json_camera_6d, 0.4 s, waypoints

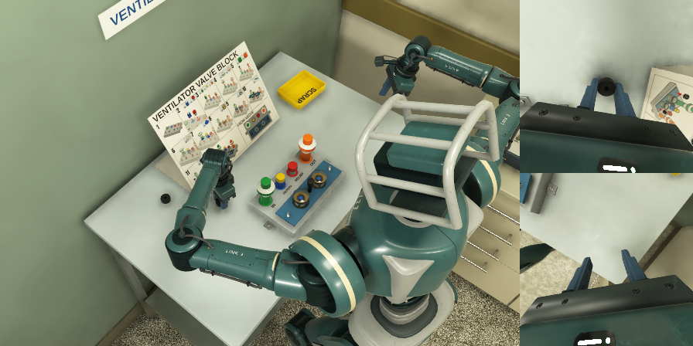R 402 -235 1566, -24 58 78, -10 -82 57, 53. L -121 86 1509, 0 58 82, -58 -66 47, 29. Base. Camera 1299, -1 -58 -82
{"right": {"position": [0.402, -0.235, 1.566], "rotation": [-0.966, -0.058, -0.254, -0.100, -0.816, 0.570], "gripper": 0.053}, "left": {"position": [-0.121, 0.086, 1.509], "rotation": [-0.811, 0.477, -0.339, -0.585, -0.662, 0.469], "gripper": 0.029}, "base": [0.000, 0.000, 0.000]}

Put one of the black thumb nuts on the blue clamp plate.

{"right": {"position": [0.402, -0.235, 1.566], "rotation": [-0.966, -0.054, -0.254, -0.104, -0.815, 0.570], "gripper": 0.053}, "left": {"position": [-0.121, 0.077, 1.496], "rotation": [-0.811, 0.474, -0.342, -0.584, -0.658, 0.475], "gripper": 0.019}, "base": [0.000, 0.000, 0.000]}
